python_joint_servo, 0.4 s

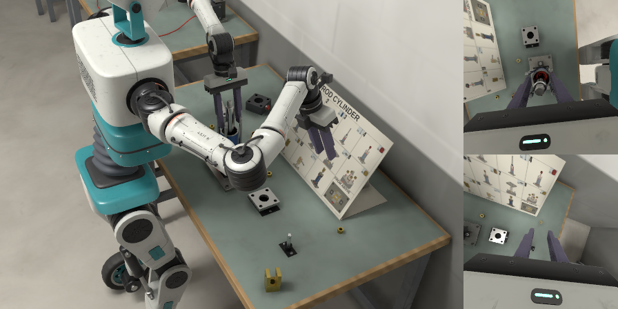R joints 99 76 -84 113 -100 92 24, 466 -407 308, 31 -13 -94, 17 -97 19, 36. L joints 104 12 -102 109 -81 65 6, 343 -63 221, 0 -21 -98, -100 -1 0, 52. Torso joints 383. Base. Camera -292 -1310 1278, 35 68 -65, 89 -45 1
right.servo_j([1.728, 1.329, -1.472, 1.976, -1.738, 1.611, 0.425])
right.gripper.move(0.036)
left.servo_j([1.816, 0.202, -1.780, 1.910, -1.418, 1.136, 0.109])
left.gripper.move(0.052)
torso.move(0.383)
base.move(0.000, 0.000, 0.000)

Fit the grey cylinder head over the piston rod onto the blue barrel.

left.servo_j([1.913, 0.222, -1.663, 1.878, -1.271, 1.250, 0.065])
